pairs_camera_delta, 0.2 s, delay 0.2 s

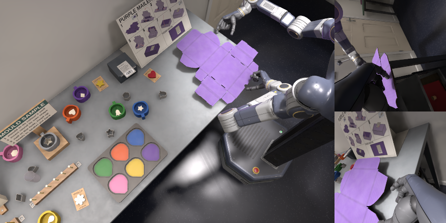R 337 -467 1445, -28 96 1, -85 -25 47, 51, tips 15 2 124, 15 91 125, 6 43 74, -10 40 66, -22 39 60. L 461 -162 1355, -67 6 74, -38 83 -42, 51, tips 15 -2 125, 14 -92 125, 6 -43 74, -10 -40 66, -21 -39 60. Base. Camera 1183, 1 -40 -92

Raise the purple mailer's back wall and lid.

R: position x=-20 y=+20 z=-5 rotation rx=-0.2 ry=-1.3 rz=-3.6 grip=-1 thumb thumb_x=+0 thumb_y=+1 thumb_z=+0 index index_x=+0 index_y=+0 index_z=+0 middle middle_x=+0 middle_y=+0 middle_z=+0 ring ring_x=+0 ring_y=+0 ring_z=+0 little little_x=+0 little_y=+0 little_z=+0 | L: position x=-1 y=+2 z=+4 rotation rx=-0.3 ry=+0.0 rz=-0.1 thumb thumb_x=+0 thumb_y=-1 thumb_z=+0 index index_x=+2 index_y=+1 index_z=+1 middle middle_x=+0 middle_y=+0 middle_z=-1 little little_x=+0 little_y=+0 little_z=+0 | base forward=+0 left=+0 turn_left=+0.0
